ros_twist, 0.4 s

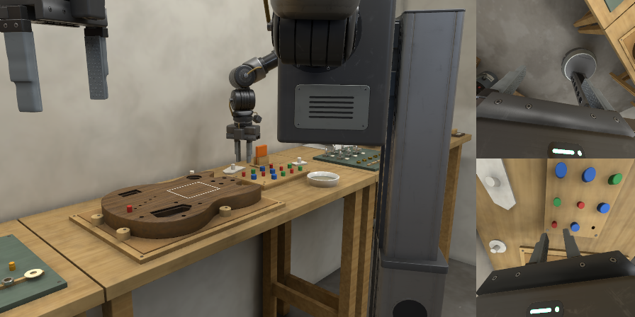R 352 -534 86, 0 0 -100, -98 21 0, 29. L 321 460 404, 0 0 -100, 0 -100 0, 110. Base. Camera 33 863 443, 23 -94 -24, -97 -23 -1

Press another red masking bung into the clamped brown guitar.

right_twist: {linear: {x: -0.002, y: -0.009, z: -0.030}, angular: {x: 0.00, y: 0.00, z: 0.00}}
right_gripper: {position: 0.029}
left_twist: {linear: {x: 0.000, y: 0.000, z: 0.000}, angular: {x: 0.00, y: 0.00, z: 0.00}}
left_gripper: {position: 0.110}
cmd_vel: {linear: {x: 0.000, y: 0.000}, angular: {z: 0.000}}
